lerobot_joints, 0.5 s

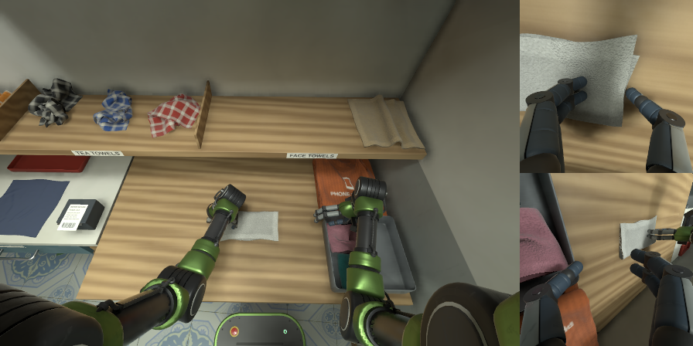R joints 15 4 94 -1 -98 -105, 478 -245 138, 0 63 -78, 1 78 63, 68, tips 0 -43 146, 12 42 147, -12 42 147. L joints -16 13 65 -34 -89 -70, 513 147 20, 0 -8 -100, 1 100 -8, 55, tips 0 37 146, 12 -35 147, -12 -35 147. Torso joints 772. Base. Head 0 54. Camera 106 -1 968, 58 0 -81, 0 -100 0
{"right_j1.pos": 15.4, "right_j2.pos": 4.4, "right_j3.pos": 94.2, "right_j4.pos": -1.1, "right_j5.pos": -98.3, "right_j6.pos": -105.1, "right_grip.pos": 54, "right_thumb_x.pos": 0.0, "right_thumb_y.pos": -43.1, "right_thumb_z.pos": 145.5, "right_index_x.pos": 11.5, "right_index_y.pos": 42.1, "right_index_z.pos": 146.7, "right_middle_x.pos": -11.5, "right_middle_y.pos": 42.0, "right_middle_z.pos": 146.7, "left_j1.pos": -16.2, "left_j2.pos": 13.1, "left_j3.pos": 64.7, "left_j4.pos": -33.9, "left_j5.pos": -88.7, "left_j6.pos": -70.2, "left_grip.pos": 44, "left_thumb_x.pos": 0.0, "left_thumb_y.pos": 37.1, "left_thumb_z.pos": 145.7, "left_index_x.pos": 11.5, "left_index_y.pos": -35.4, "left_index_z.pos": 147.0, "left_middle_x.pos": -11.5, "left_middle_y.pos": -35.4, "left_middle_z.pos": 146.9, "t1.pos": 772.5, "forward.pos": 0.0, "left.pos": 0.0, "turn_left.pos": 0.0, "pan.pos": 0.0, "tilt.pos": 54.5}

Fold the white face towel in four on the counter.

{"right_j1.pos": 15.4, "right_j2.pos": 4.4, "right_j3.pos": 94.2, "right_j4.pos": -1.1, "right_j5.pos": -98.4, "right_j6.pos": -105.1, "right_grip.pos": 54, "right_thumb_x.pos": 0.0, "right_thumb_y.pos": -42.6, "right_thumb_z.pos": 145.5, "right_index_x.pos": 11.5, "right_index_y.pos": 41.9, "right_index_z.pos": 146.7, "right_middle_x.pos": -11.5, "right_middle_y.pos": 41.7, "right_middle_z.pos": 146.6, "left_j1.pos": -16.3, "left_j2.pos": 13.0, "left_j3.pos": 64.9, "left_j4.pos": -31.9, "left_j5.pos": -88.0, "left_j6.pos": -70.1, "left_grip.pos": 30, "left_thumb_x.pos": 0.0, "left_thumb_y.pos": 29.2, "left_thumb_z.pos": 145.7, "left_index_x.pos": 11.5, "left_index_y.pos": -24.9, "left_index_z.pos": 147.0, "left_middle_x.pos": -11.5, "left_middle_y.pos": -25.0, "left_middle_z.pos": 146.9, "t1.pos": 772.3, "forward.pos": -0.1, "left.pos": 0.0, "turn_left.pos": 0.0, "pan.pos": 0.0, "tilt.pos": 54.5}
